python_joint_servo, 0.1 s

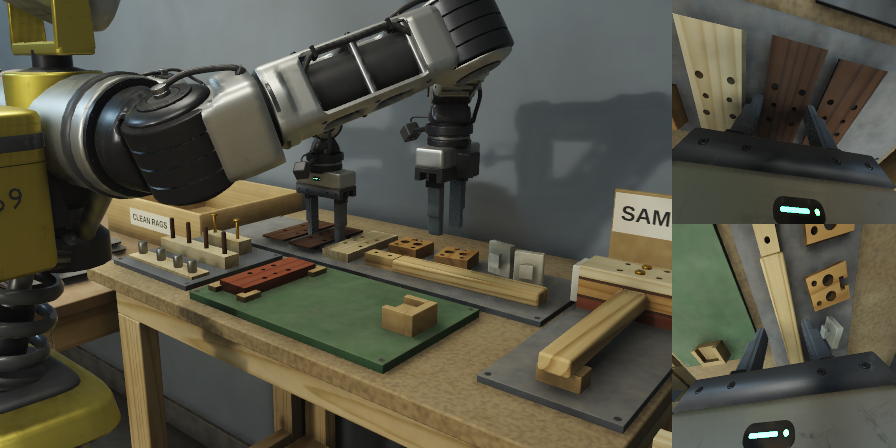R joints 114 31 -123 77 115 -76 126, 531 -202 964, 0 0 -100, 100 3 0, 48. L joints 92 11 -104 53 -80 80 -139, 574 88 889, 0 0 -100, 0 100 0, 57. Torso joints 386. Base. Camera -303 -725 1220, 72 65 -26, 67 -75 -1
right.servo_j([1.981, 0.536, -2.148, 1.350, 2.005, -1.320, 2.196])
right.gripper.move(0.048)
left.servo_j([1.604, 0.194, -1.821, 0.930, -1.396, 1.391, -2.424])
left.gripper.move(0.057)
torso.move(0.386)
base.move(0.000, 0.000, 0.000)

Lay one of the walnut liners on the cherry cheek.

left.servo_j([1.604, 0.192, -1.821, 0.927, -1.396, 1.392, -2.425])
left.gripper.move(0.017)
